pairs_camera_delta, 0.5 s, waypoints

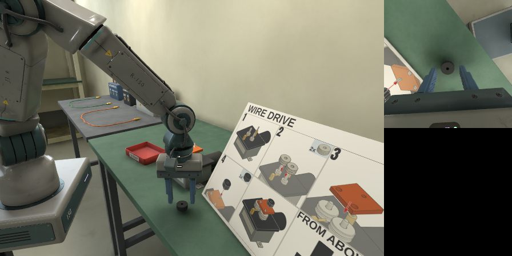R -28 186 610, 3 95 32, -100 1 7, 48. Camera 1256, -2 -95 -32

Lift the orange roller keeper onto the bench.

position x=+8 y=-118 z=+51 rotation rx=+6.9 ry=+30.2 rz=+3.0 grip=+30
